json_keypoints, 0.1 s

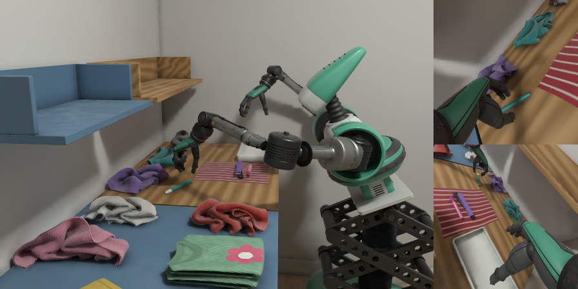R 478 -360 204, -1 1 -100, 87 50 0, 96, tips 15 -12 123, 21 106 124, 4 106 125, -13 107 122, -28 104 102. L 695 131 73, 1 0 -100, -93 37 -1, 36, tips 15 -22 125, 24 -72 125, 6 -72 125, -10 -40 66, -22 -39 59. Base. Camera 372 1543 511, 15 -96 -23, -99 -15 0
{"right": {"points": [478.5, -360.4, 324.3, 427.4, -388.5, 204.4, 527.8, -330.5, 204.1], "thumb": [14.9, -12.0, 123.1], "index": [21.1, 105.6, 124.2], "middle": [3.9, 106.3, 125.3], "ring": [-12.6, 106.7, 121.6], "little": [-28.1, 104.4, 102.2]}, "left": {"points": [694.4, 131.2, 193.5, 669.6, 141.5, 73.3, 721.2, 120.9, 73.7], "thumb": [14.8, -21.6, 124.7], "index": [24.0, -72.0, 125.4], "middle": [6.3, -72.3, 125.5], "ring": [-9.9, -40.3, 65.8], "little": [-21.6, -38.9, 59.3]}, "base": [0.0, 0.0, 0.000]}

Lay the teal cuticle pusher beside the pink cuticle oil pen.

{"right": {"points": [478.4, -360.7, 324.4, 427.3, -388.8, 204.5, 527.7, -330.8, 204.2]}, "left": {"points": [715.4, 146.1, 179.5, 690.0, 157.5, 59.4, 741.5, 135.9, 59.5], "thumb": [14.9, -21.4, 124.7], "index": [24.0, -72.4, 125.4], "middle": [6.2, -72.2, 125.5], "little": [-21.4, -38.8, 59.3]}}
